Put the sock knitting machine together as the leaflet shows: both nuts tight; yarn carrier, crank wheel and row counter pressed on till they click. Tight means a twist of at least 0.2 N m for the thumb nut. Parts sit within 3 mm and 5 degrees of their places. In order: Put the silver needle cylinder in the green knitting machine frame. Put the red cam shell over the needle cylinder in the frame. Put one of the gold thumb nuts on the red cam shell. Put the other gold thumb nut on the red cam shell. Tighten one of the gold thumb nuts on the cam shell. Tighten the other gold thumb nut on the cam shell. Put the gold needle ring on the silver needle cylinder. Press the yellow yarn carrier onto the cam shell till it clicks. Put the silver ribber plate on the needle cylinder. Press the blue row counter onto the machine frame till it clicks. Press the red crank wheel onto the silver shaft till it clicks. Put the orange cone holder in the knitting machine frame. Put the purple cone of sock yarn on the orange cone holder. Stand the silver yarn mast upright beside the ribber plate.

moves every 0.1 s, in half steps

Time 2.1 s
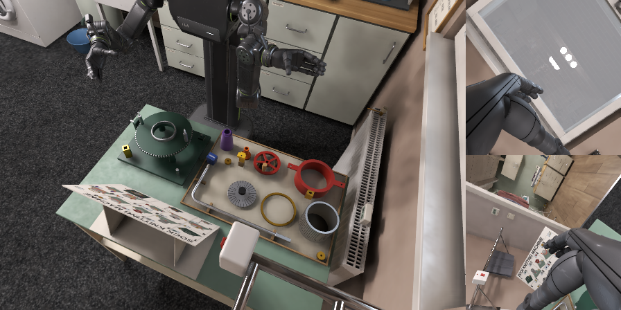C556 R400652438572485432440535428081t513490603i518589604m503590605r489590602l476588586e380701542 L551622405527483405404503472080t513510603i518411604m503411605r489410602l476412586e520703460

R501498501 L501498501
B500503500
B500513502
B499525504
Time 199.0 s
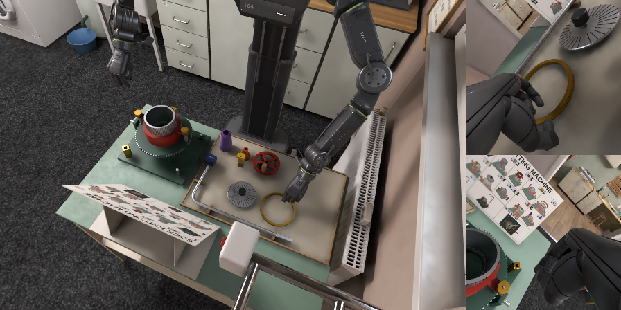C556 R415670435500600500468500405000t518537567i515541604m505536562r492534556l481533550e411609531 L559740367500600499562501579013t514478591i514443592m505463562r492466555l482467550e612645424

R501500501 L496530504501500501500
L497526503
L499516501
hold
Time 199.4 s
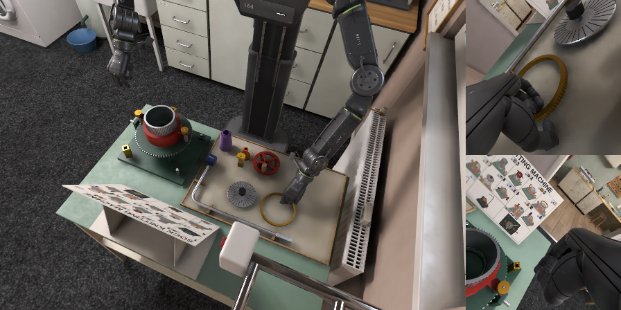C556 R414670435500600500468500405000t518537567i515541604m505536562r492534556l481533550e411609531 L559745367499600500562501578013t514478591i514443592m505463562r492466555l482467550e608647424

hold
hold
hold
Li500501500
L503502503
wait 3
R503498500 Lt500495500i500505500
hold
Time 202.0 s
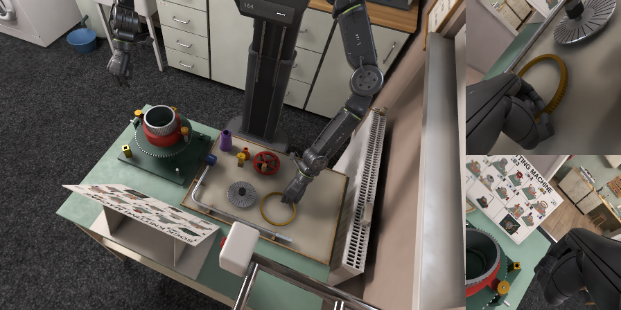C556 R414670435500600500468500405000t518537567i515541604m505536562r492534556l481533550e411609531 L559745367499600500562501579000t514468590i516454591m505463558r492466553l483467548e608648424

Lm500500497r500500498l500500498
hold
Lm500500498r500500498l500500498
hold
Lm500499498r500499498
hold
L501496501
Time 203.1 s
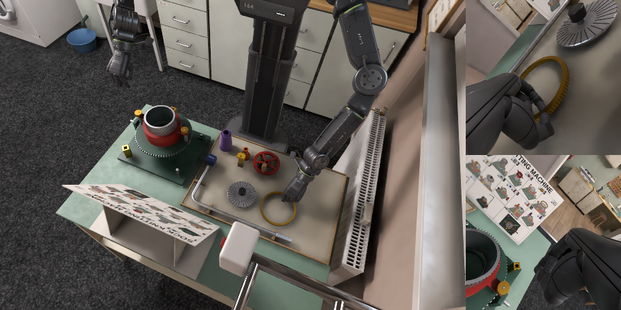C556 R415670435500600500468500405000t518537567i515541604m505536562r492534556l481533550e411609531 L559743367499600500562500579000t514468590i516454592m505462553r491465548l482466543e610646424

L498470504500500500500
L496464504
L493458507e520474492
L484440512e526464490
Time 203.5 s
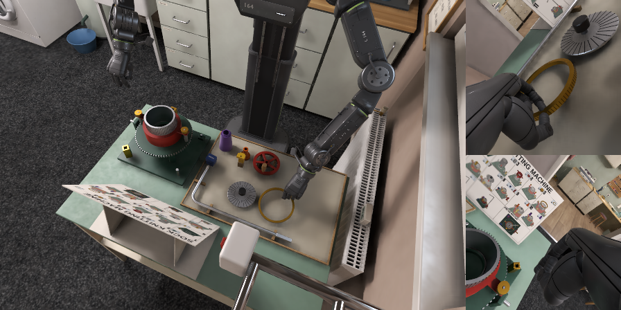C556 R415670435500600500468500405000t518537567i515541604m505536562r492534556l481533550e411609531 L558737367500600500562500579000t513468590i516454592m505462553r491465548l482466543e614643423

L468418521500504500500t505482488i505519485r500499499l500499500e530456488
L449400531500508500500
L432396538500514500500
L417404546501518501500
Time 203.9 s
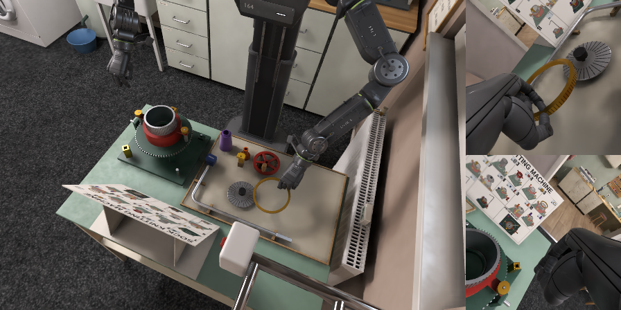C556 R415670435500600500468500405000t518537567i515541604m505536562r492534556l481533550e411609531 L552724371500600499564500577000t513468590i515454592m505462553r491464547l481465543e619636422

L407412553503522500500
L402420555503526500500
L397426557503528500500
L394434559501528499500e450480470
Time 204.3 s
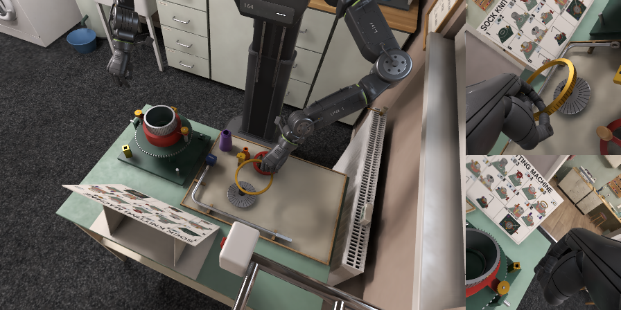C556 R414670435500600500468500405000t518537567i515541604m505536562r492534556l481533550e411609531 L537709379500600500573500568000t513468590i515454592m505462553r491464547l481465543e616631418

L393438561500528500500e442482469
L391440562500528500500
L390444561501528501500
L390446561503528500500
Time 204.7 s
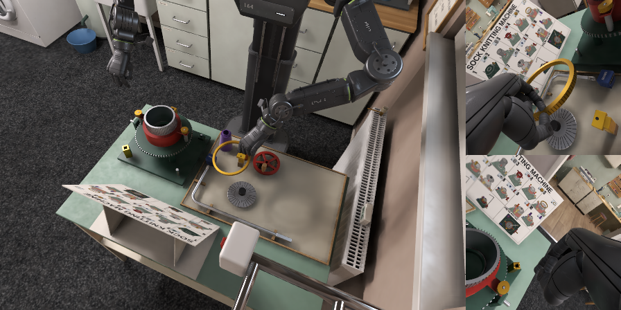C556 R414670435500600500468500405000t518537567i515541604m505536562r492534556l481533550e411609531 L518699389501600500583499555000t513468590i515454592m505462553r491464547l481465543e605629413

L389450562503528500500
L389452562500530500500e406484481
L389456562500530500500e402482485
R501506499496500496500 L387458563500530500500e396482490
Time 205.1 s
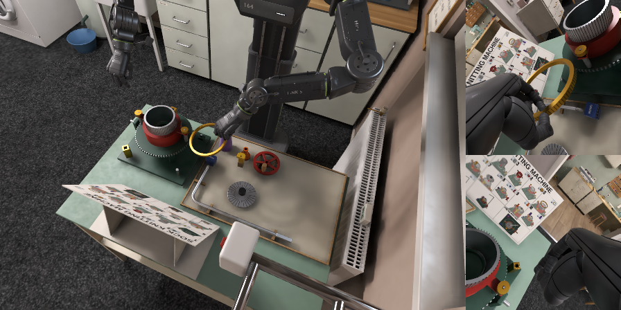C556 R414670435500600500468500405000t518537567i515541604m505536562r492534556l481533550e411609531 L496690401502600501592498538000t513468590i515454592m505462553r491464547l481465543e590626410

R499520490492502488500 L387462563501530501500e392488498
R495536483488504478500 L387466563501530501500i505519483e391488506
R492552477486506470500 L387472563501528501500e390490514
R493564474484506465500 L390478563500528500500e387492522
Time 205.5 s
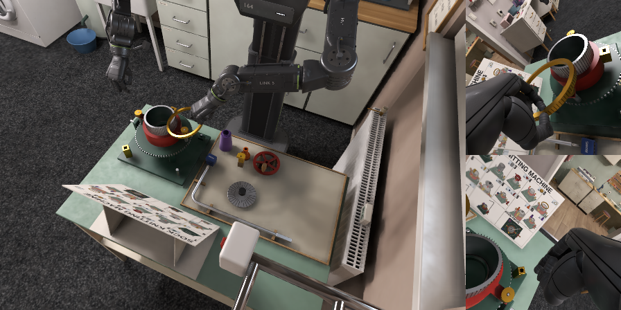C556 R414676432511599494467498406000t518537567i515541604m505536562r492534556l481533550e411611529 L476684412503600501598497521000t513468590i516454592m505462553r491464547l481465543e571624410

R493570474485508463500 L391484562499528501500e387496531
R494568476486506464500 L399494558499524501500
R494566479489506467500 L409506552500520503500
R497560481493506474500 L429520541500514503500e426534547
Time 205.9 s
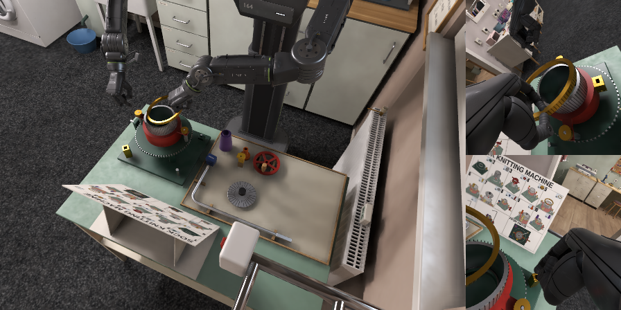C556 R413688428532594486463499407000t518537567i515541604m505536562r492534556l481533550e411615523 L457683422503600501600496506000t513468590i516454592m505462553r491464547l481465543e553624416

R498558486495506483500 L454534529e449544542
R500544492498504491500 L475534517499502501500
R502526496
L500508503
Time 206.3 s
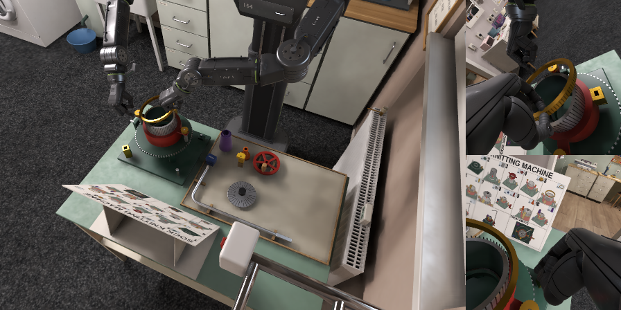C556 R412696425539591484461500408000t518537567i515541604m505536562r492534556l481533550e412620519 L450688425503600501600497503000t513468590i516454592m505462553r491464547l481465543e546629422

Lt506482489
hold
hold
hold
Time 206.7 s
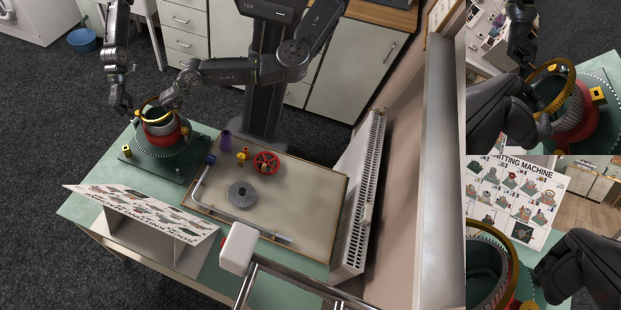C556 R412696425539591484461500408000t518537567i515541604m505536562r492534556l481533550e413620519 L450689426503600500600497503000t514468590i516454592m505462553r491464547l481465543e546630422

hold
R507496502 L506496500
hold
hold
hold
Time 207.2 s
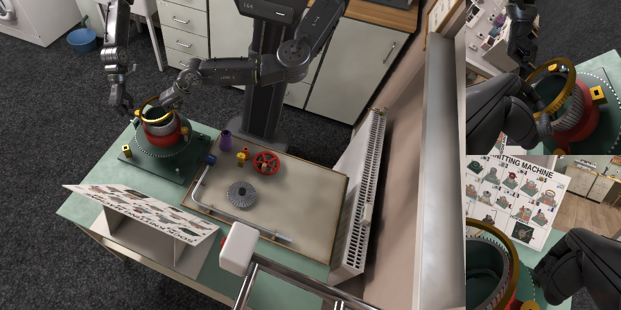C556 R413696425539591484461500408000t518537567i515541604m505536562r492534556l481533550e412620519 L451688425503600500600497503000t514468590i516454592m505462553r491464547l481465543e546629421

hold
R504498502 L503502494504500502500
R506500500 L503506486507498502500
R508502500 L503512486507498502500
R508504500 L503514489
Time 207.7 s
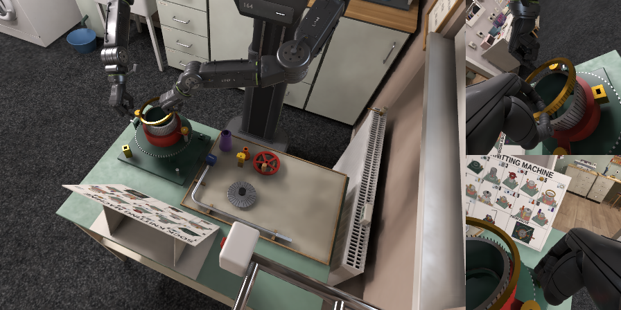C556 R413697425539591484461500408000t518537567i515541604m505536562r492534556l481533550e413620519 L451690424503600504600497504000t514468590i516454592m505462553r491464547l481465543e547630422

R510504502 L503514497
R510504502 L503510500
R510504502 L504510502
R510502502 L506508500
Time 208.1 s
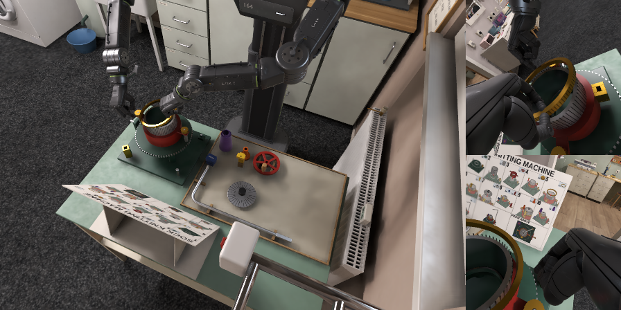C556 R414698425539591484461500408000t518537567i515541604m505536562r492534556l481533550e413621519 L451692423502600504600497504000t514468590i516454592m505462553r491464547l481465543e546632423

R510502502 L508508500
R510502502 L510508502
R510502502 L510506502
L510504502
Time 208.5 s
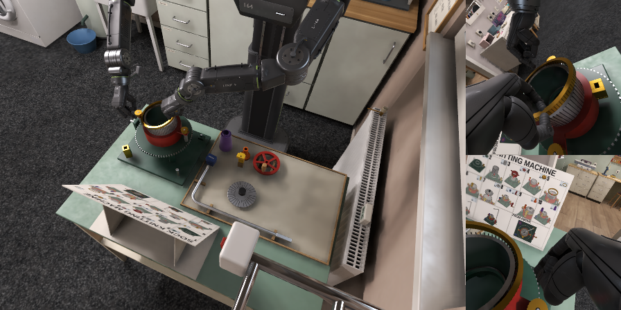C556 R415699425539591484461500408000t518537567i515541604m505536562r492534556l481533550e413621518 L452694423503600504600497504000t514468590i516454592m505462553r491464547l481465543e547633423

R510500502 L507506502500500503500
L507508502501500504500
R510500502 L507510502501500507500
R510500502 L507510502501500510500
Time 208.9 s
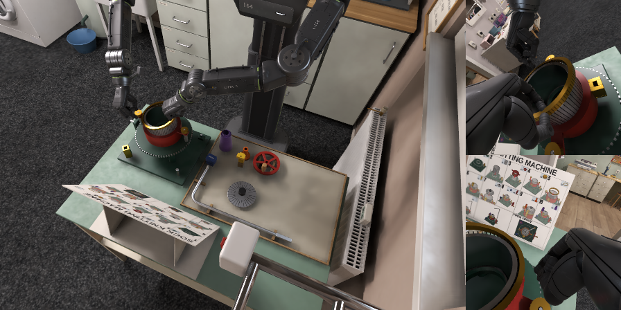C556 R415699425539591484461500408000t518537567i515541604m505536562r492534556l481533550e413621518 L452695423501600504600499504000t514468590i516454592m505462553r491464547l481465543e548634423

R510500502 L507510502500500511500
L507510502500500511500
R508498500 L507508502498500510500
R510498502 L507508502500500508500
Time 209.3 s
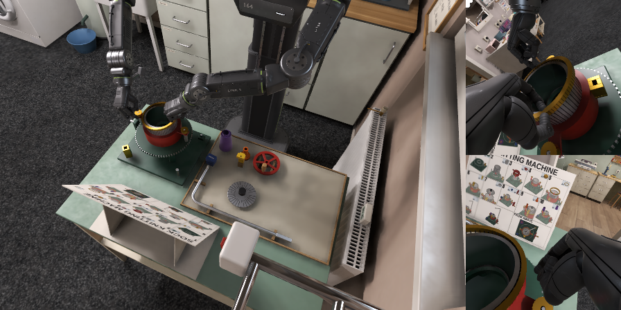C556 R416699425539591484461500408000t518537567i515541604m505536562r492534556l481533550e413621518 L452698423495600504600505504000t514468590i516454592m505462553r491464547l481465543e551637422

R514498501 Lt506482490i505519482
R518498502e499494493
R520496501e499494493
R520496501e499494493
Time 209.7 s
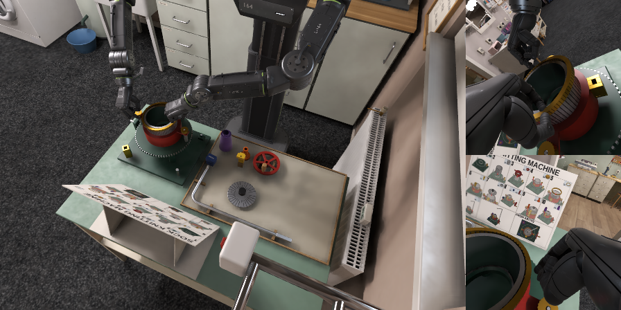C556 R418700425539591483461500408000t518537567i515541604m505536562r492534556l481533550e412620518 L452698423492600504600507504000t514468591i516454592m505462553r491464547l481465543e552638422

R518496502
R515498502
Ri499502501
Ri499502501
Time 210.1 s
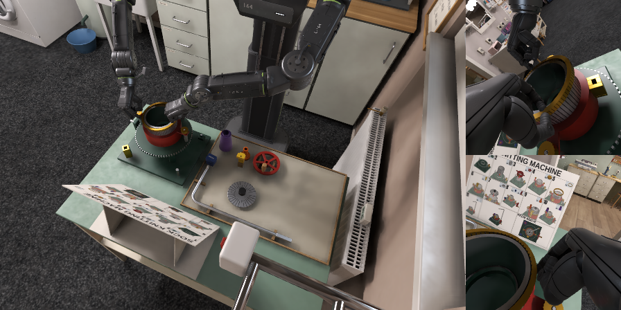C556 R420699425539591484461500408000t518537567i514542605m505536562r492534556l481533550e412620518 L452698423493600504600507504000t514468591i516454592m505462553r491464547l481465543e552638422

Ri500501500
Ri500498499
hold
Ri501495499
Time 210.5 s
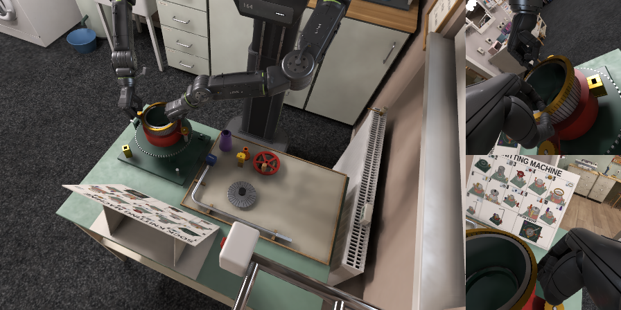C556 R420699425539591484461500408000t518537567i514542605m505536562r492534556l481533550e412620517 L453698423493600504600507504000t514468591i516454592m505462553r491464547l481465543e552638422

hold
Ri501494498 Lt503491495i502511492
Ri500496499 Lt500499500i500501500
Lt500501500i500499500
Lt500502500i500498500
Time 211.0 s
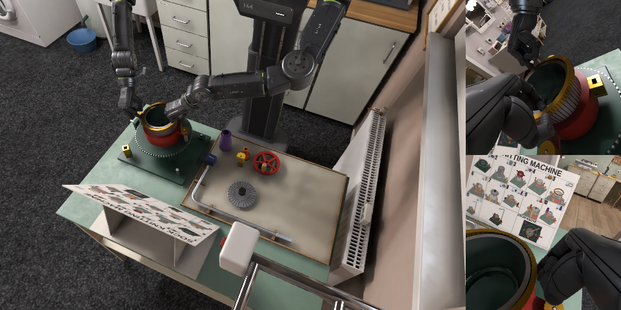C556 R420699425539591484461500408000t518537567i514540605m505536562r492534556l481533550e412620517 L453698423492600504600507504000t514469591i516453593m505462553r491464547l481465543e552638422

Lt500503500i500498500
Ri500498499 Lt500503500i499497500
Lt500505500i499494500m500501504r500500501l500500502
Ri500499500 Li499495499m500500505r500502505l501502504
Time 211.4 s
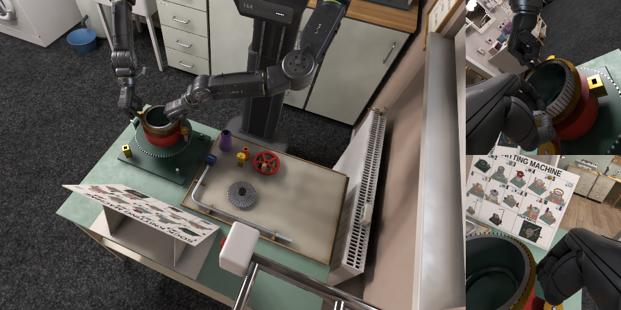C556 R420699425539591483461500408000t518537567i515539604m505536562r492534556l481533550e412620518 L453698423492600504600508504004t514473591i515449593m505463554r491464547l481465543e552638422

Ri500498499 Lm500500505r500501504l501503504
Lm500500505r500501505l501502504
Ri500499500 Lm500501504r500501504l500500502
Ri500499500 Ll500500502
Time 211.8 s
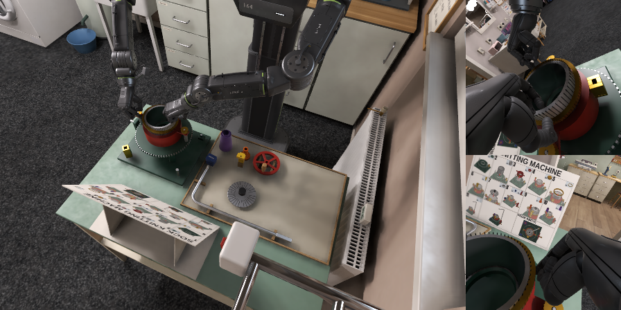C556 R420699425539591483461500408000t518537567i515539604m505536562r492534556l481533550e412620518 L453698423492600504600507504008t514475591i515446592m505463561r491466553l482467548e552638422

Lm500500502r500500502
Ri500499500 Ll500500501
Ri500499500 Lr500500501
hold
L503488500
L504468502
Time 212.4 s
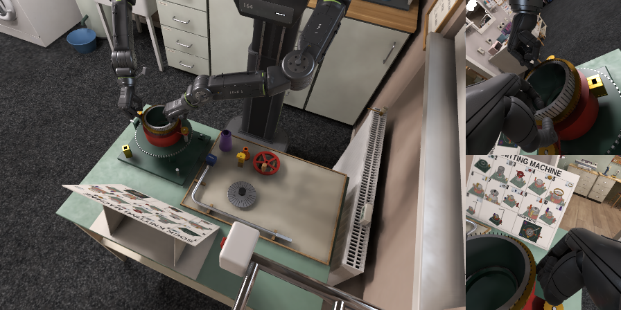C556 R420699425539591483461500408000t518537567i514541605m505536562r492534556l481533550e412620518 L453698423492600504600507504008t514475591i515446592m505463562r492466555l482467550e552638422

R507500502 L504450502
R507506502 L506438500
R507510502 L506446500
R507514502 L506466500
